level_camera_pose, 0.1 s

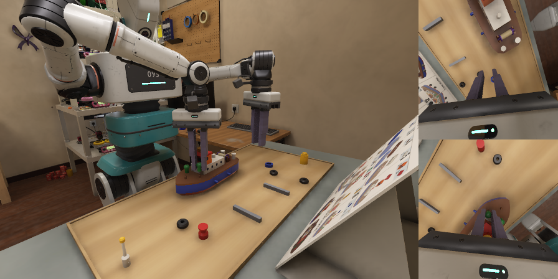R -37 248 561, 0 100 0, -98 0 19, 17. L 163 214 680, -1 100 0, -46 0 89, 25. Base. Camera 1161, -1 29 96, 100 3 0
R491562390500600500402500519017 L541554420499600500454500589025 B500500500

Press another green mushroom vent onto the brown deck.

R491563390500600500402500519000 L555557424500600500455500589025
